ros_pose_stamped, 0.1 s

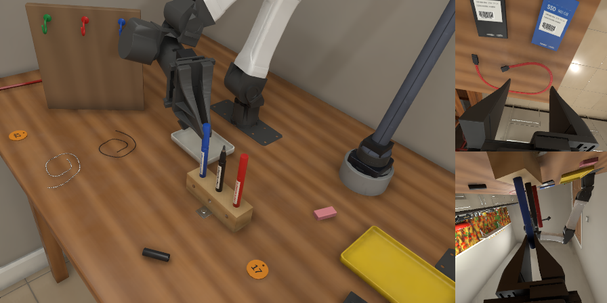R 295 -182 136, 25 96 -14, -97 25 0, 12. L 399 292 111, 5 -2 -100, 1 100 -2, 75. Camera 649 214 519, -57 -54 -62, -74 67 10
right_pose: {position: {x: 0.2951, y: -0.1815, z: 0.1356}, orientation: {x: -0.460, y: 0.599, z: 0.402, w: 0.518}}
right_gripper: {position: 0.0119}
left_pose: {position: {x: 0.3988, y: 0.2916, z: 0.1110}, orientation: {x: 0.005, y: 1.000, z: -0.009, w: 0.026}}
left_gripper: {position: 0.0750}

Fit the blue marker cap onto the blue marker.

right_pose: {position: {x: 0.2950, y: -0.1814, z: 0.1315}, orientation: {x: -0.463, y: 0.598, z: 0.399, w: 0.518}}
right_gripper: {position: 0.0019}
left_pose: {position: {x: 0.3988, y: 0.2915, z: 0.1110}, orientation: {x: 0.005, y: 1.000, z: -0.009, w: 0.026}}
